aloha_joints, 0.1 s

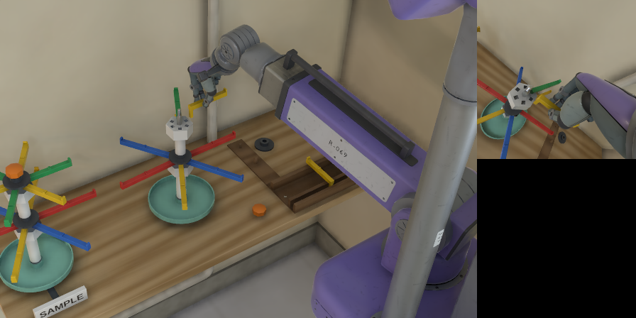R joints -10 100 40 -3 -64 5, 662 113 308, -1 0 -100, 100 9 -1, 7, tips 15 37 122, 24 58 122, 5 58 123, -8 29 64, -17 31 57. Torso joints 660. Base. Camera -457 808 1297, 61 -44 -66, -56 -83 3
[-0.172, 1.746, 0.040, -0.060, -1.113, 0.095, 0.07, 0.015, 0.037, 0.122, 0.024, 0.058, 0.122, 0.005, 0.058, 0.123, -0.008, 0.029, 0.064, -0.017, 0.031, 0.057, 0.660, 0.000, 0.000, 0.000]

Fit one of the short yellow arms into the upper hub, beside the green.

[-0.202, 1.738, 0.041, -0.104, -1.101, 0.168, 0.00, 0.017, 0.058, 0.112, 0.022, 0.050, 0.119, 0.006, 0.046, 0.118, -0.008, 0.029, 0.064, -0.017, 0.031, 0.057, 0.660, 0.000, 0.000, 0.000]
